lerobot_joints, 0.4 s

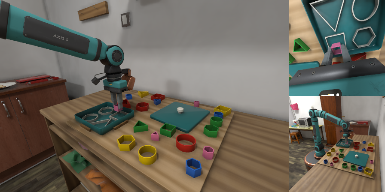R joints 1 -1 111 0 69 -8, 634 -14 80, 0 -1 -100, -12 99 -1, 27. Base. Camera 304 -543 340, 65 68 -34, 71 -70 -5
{"j1.pos": 1.3, "j2.pos": -0.5, "j3.pos": 110.9, "j4.pos": -0.3, "j5.pos": 69.2, "j6.pos": -7.8, "grip.pos": 25, "forward.pos": 0.0, "left.pos": 0.0, "turn_left.pos": 0.0}

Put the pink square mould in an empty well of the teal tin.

{"j1.pos": 1.4, "j2.pos": -0.3, "j3.pos": 111.0, "j4.pos": 0.2, "j5.pos": 68.9, "j6.pos": -8.2, "grip.pos": 21, "forward.pos": 0.1, "left.pos": 0.0, "turn_left.pos": 0.0}
